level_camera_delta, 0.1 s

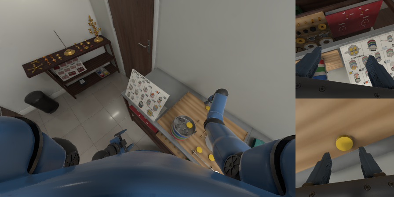R 578 798 446, 21 97 11, -45 0 89, 57. L -134 698 142, 36 74 57, -47 -38 80, 94. Base. Camera 868, 0 84 55, 100 0 0

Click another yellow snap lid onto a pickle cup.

R500510501500500500500 L500500500500500500500 B500500500
